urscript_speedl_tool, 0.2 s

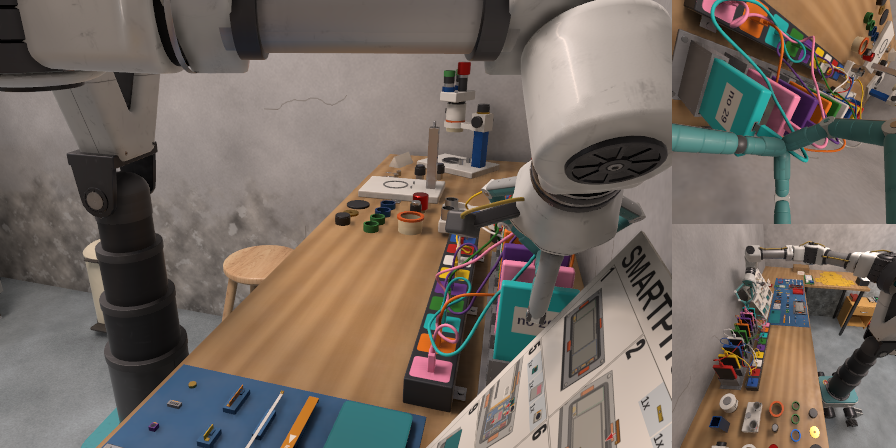R 216 228 484, 25 65 72, 31 -75 58, 0, tips 0 -5 163, 6 1 168, -7 2 167. Base. Camera 409, 0 36 93, 100 1 0

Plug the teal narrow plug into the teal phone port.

speedl(in_tool([0.000, -0.015, -0.002, 0.04, -0.01, -0.01]), a=5)
rq_move(236)
set_thumb([0.000, 0.023, -0.019])
set_index([-0.028, -0.016, -0.027])
set_middle([0.028, -0.017, -0.026])
set_base([0.000, 0.000, 0.00])
